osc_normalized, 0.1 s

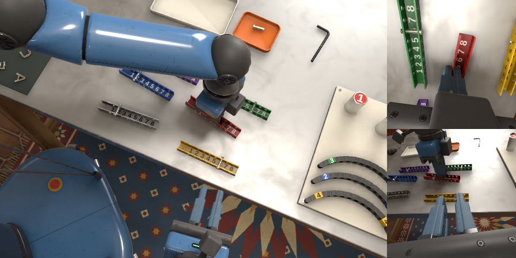R 441 -208 106, 61 68 -41, 75 -66 2, 17. L 545 -42 19, 0 0 -100, -89 -46 0, 2. Camera 346 -296 792, 17 29 -94, 90 -44 3

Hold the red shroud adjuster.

[0.006, 0.124, -0.016, 0.007, 0.002, -0.039, 0.63, -0.008, 0.001, 0.046, -0.021, 0.030, 0.021, 1.00]
